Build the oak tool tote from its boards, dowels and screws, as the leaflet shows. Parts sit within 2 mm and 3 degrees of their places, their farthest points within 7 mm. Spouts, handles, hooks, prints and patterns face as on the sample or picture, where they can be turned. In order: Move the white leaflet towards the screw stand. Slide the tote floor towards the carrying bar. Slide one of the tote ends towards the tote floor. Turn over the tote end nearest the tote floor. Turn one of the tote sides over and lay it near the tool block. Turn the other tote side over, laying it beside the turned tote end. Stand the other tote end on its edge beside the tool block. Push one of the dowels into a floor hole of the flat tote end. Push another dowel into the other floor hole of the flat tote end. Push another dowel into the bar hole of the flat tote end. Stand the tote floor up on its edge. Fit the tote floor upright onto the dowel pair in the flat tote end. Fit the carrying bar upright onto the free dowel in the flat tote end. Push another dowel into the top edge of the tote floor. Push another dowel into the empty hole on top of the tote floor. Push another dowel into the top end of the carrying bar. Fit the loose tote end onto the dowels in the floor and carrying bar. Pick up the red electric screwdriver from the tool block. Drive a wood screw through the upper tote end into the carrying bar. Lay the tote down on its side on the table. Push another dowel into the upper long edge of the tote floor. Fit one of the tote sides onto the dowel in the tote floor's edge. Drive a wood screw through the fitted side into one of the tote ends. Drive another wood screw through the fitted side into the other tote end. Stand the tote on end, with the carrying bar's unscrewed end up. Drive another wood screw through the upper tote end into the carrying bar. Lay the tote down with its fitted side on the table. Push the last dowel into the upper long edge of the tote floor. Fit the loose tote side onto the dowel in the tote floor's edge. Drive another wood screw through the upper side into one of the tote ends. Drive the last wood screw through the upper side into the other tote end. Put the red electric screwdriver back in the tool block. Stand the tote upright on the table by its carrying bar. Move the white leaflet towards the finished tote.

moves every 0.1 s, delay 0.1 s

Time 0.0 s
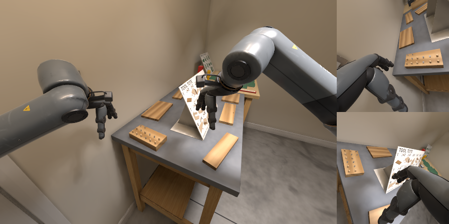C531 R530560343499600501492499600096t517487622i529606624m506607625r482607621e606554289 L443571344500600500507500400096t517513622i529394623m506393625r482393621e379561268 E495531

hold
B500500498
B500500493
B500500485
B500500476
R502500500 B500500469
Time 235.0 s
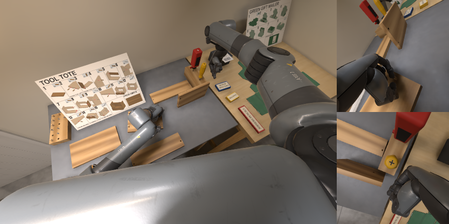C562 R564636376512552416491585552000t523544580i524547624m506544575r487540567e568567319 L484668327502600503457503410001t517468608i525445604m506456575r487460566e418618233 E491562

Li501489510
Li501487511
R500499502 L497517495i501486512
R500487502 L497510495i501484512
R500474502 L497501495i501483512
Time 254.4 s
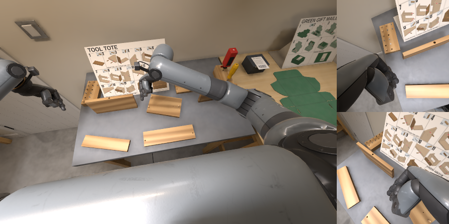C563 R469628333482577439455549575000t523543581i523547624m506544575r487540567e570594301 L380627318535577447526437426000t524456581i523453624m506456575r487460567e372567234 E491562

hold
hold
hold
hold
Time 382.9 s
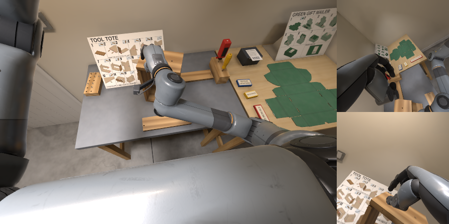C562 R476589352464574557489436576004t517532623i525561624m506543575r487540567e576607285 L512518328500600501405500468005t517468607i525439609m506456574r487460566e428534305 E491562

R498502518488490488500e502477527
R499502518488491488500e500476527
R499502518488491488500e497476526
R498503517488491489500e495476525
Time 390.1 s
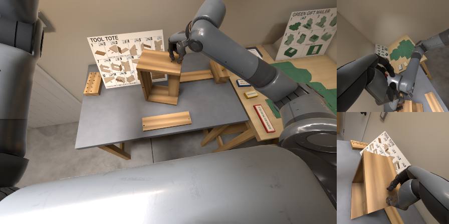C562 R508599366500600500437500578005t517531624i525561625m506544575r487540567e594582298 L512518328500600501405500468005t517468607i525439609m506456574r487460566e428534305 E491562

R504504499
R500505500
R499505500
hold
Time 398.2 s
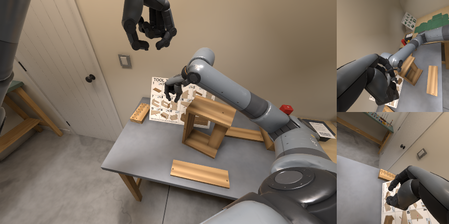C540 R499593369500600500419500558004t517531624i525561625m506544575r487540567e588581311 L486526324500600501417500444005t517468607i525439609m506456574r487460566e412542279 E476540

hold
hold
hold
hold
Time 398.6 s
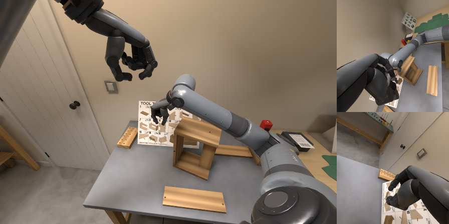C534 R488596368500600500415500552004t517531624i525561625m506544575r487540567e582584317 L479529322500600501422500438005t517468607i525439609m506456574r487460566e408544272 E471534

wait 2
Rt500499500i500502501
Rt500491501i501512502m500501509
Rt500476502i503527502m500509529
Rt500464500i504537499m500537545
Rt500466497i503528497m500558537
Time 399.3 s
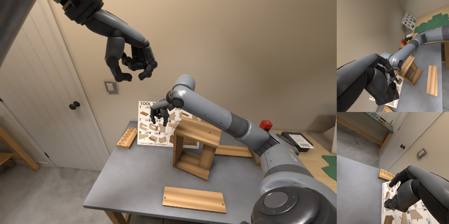C534 R488596368500600500415500552033t517515626i527582628m506548597r487540567e582584317 L479529322500600501422500438005t517468607i525439609m506456574r487460566e408544272 E471534

Ri502517496m500545517
Rm500527502
Rm500512499
hold
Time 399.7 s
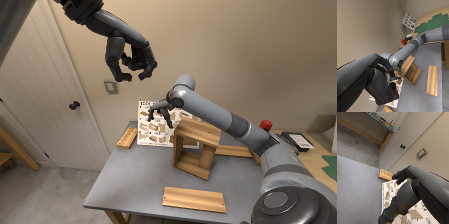C534 R488596368500600500415500552096t516488622i529605624m506602625r487540567e582584317 L479529322500600501422500438005t517468607i525439609m506456574r487460566e408544272 E471534

R506498501500501500500t500504501i499495501m500493500
R519495503500504500500t500510502i499489501m500488500
R533491506500507500500t500511501i499489500m500488500
R544488508500509500500t500506500i499492499m500495500
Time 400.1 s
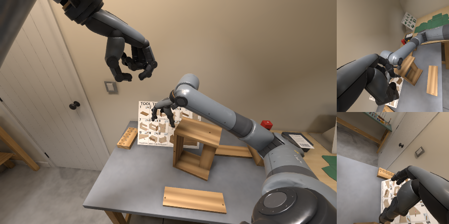C534 R494595369500600500417500555085t517495624i528596626m506596625r487540567e585583315 L479529322500600500422500438005t517468607i525439609m506456574r487460566e409544272 E471534

R549487508500510500500t500504500i500499499m500495500
R550486509500511500500t500505500i500498500m500497500
R550487509500511499500t500507501i500497500m500497500r500500499
R550489509500511499500t500501500i500498500m500499500
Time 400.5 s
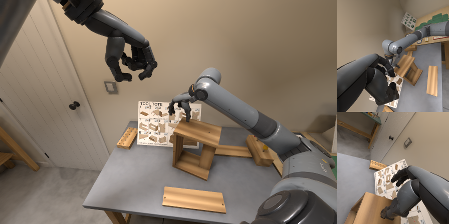C534 R514589373499600500426499567072t517502624i528591625m506591625r487540567e594580307 L479529322500600501422500438005t517468607i525439609m506456574r487460566e408544272 E471534

R551492510500511499500t500504500i500498500m500497500
R552495510500511499500t500499499i500501500m500501500
R552497510499511499500m500501500
R552499510499511500500t500498500i500501500
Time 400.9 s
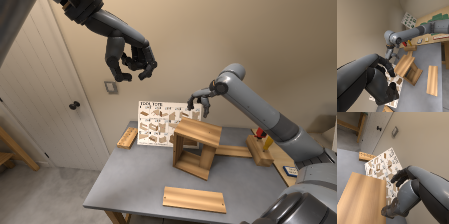C534 R536586377500600500438499578068t517505624i527589625m506589625r487540566e601581298 L479529322500600501422500438005t517468607i525439609m506456574r487460566e408544272 E471534

R552500510500511500500
R552500509500511499500
R552500509500511499500
R551500509500511499500
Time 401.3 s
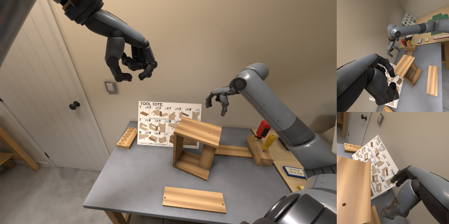C534 R559586381499600500451500587070t517503624i528590625m506590625r487540566e604584292 L479529322500600501422500438005t517468607i525439609m506456574r487460566e408544272 E471534

R552500510500512499500
R552500510500512499500
R552501510500511499500
R551501509500511500500
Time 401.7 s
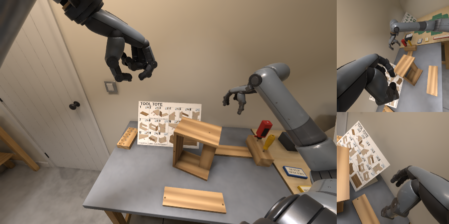C534 R581586385500600500467500594070t517503624i528590625m506590625r487540566e606585289 L479529322500600501422500438005t517468607i525439609m506456574r487460566e408544272 E471534

R551503509500511500500
R551508509500511499500
R549515509500510499500
R547521508500510499500
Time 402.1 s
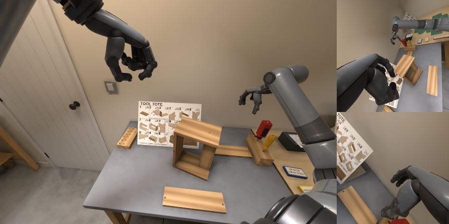C534 R603589389499600500483500598070t517503624i528590625m506590625r487540566e606584288 L479529322500600501422500438005t517468607i525439609m506456574r487460566e408544272 E471534

R545525508501510499500
R544527508501510499500
R543528508500509499500
R542527508500509499500
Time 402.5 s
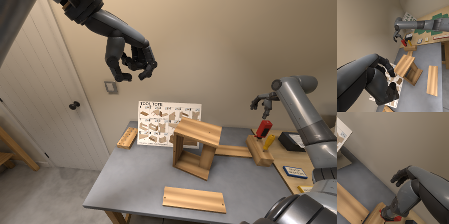C534 R623599393499600500497500600070t517503624i528590625m506590625r487540566e606584288 L479529322500600501422500438005t517468607i525439609m506456574r487460566e408544272 E471534

R538524507501509499500
R530519506501507499500
R520512504500504500500
R509505502500502499500
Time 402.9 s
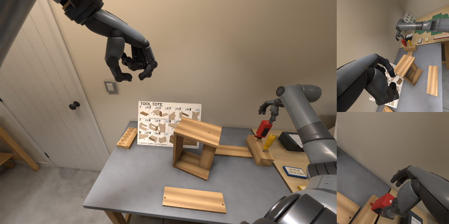C534 R638609395499600500508500600070t517503624i528590625m506590625r487540566e605583291 L479529322500600501422500438005t517468607i525439609m506456574r487460566e408544272 E471534

hold
hold
R499499499
R500503498500501499500
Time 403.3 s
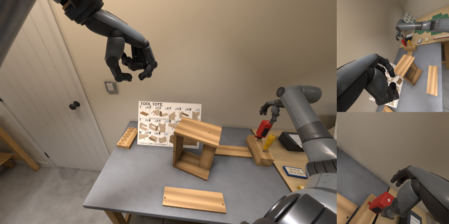C534 R639610396500600500509500600070t517503624i528590625m506590625r487540566e605583292 L479529322500600501422500438005t517468607i525439609m506456574r487460566e408544272 E471534

R502509495500503496500e504505490
R503515494500504495500
R503519495500504496500
R501521498500502498500
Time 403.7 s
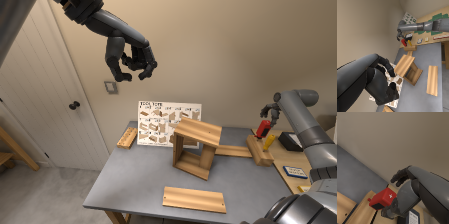C534 R640614394505600499514500599070t517503624i528590625m506590625r487540566e606585289 L479529322500600500422500438005t517468607i525439609m506456574r487460566e408544272 E471534

R500521499
R500521500
R500520500
R500515500
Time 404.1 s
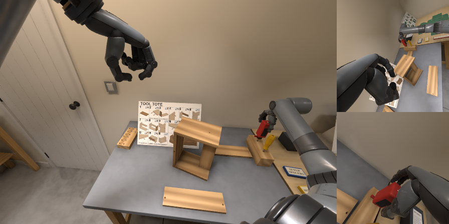C534 R640623394507600499515500599070t517503624i528590625m506590625r487540566e605589287 L479529322500600501422500438005t517468607i525439609m506456574r487460566e408544272 E471534

R499508499
Rr500500501
R499502500
hold
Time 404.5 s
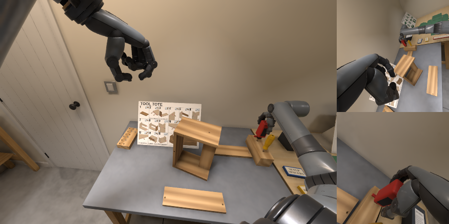C534 R640626394507600500515499599070t517503624i528590625m506590625r487540566e604590287 L479529322500600501422500438005t517468607i525439609m506456574r487460566e408544272 E471534

hold
Rt500504500i500495500m500495500
hold
Rt500504500i500495500m500495500
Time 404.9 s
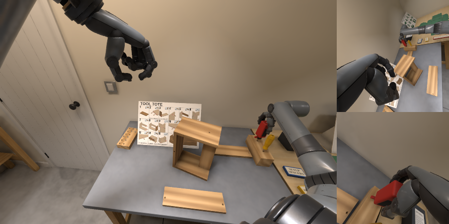C534 R640626394507600500515499599066t517505624i527587625m506588625r487540566e604590287 L479529322500600501422500438005t517468607i525439609m506456574r487460566e408544272 E471534

Rt500504500i500495500m500495500
Rt500504500i500495500m500495500
Rt500504500i500495500m500495500
Rt500504500i500495500m500495500
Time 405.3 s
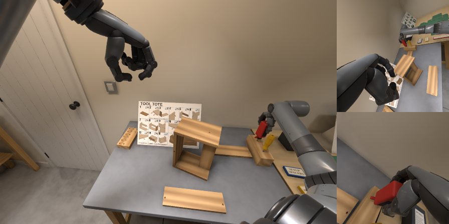C534 R640626394507600499515500599055t517510624i527581625m506581625r487540566e604590287 L479529322500600501422500438005t517468607i525439609m506456574r487460566e408544272 E471534

Rt500504500i500495500m500495500
Rt500504500i500495500m500495500
Rt500504500i500495500m500499500
Rt500504500i500495500m500501500
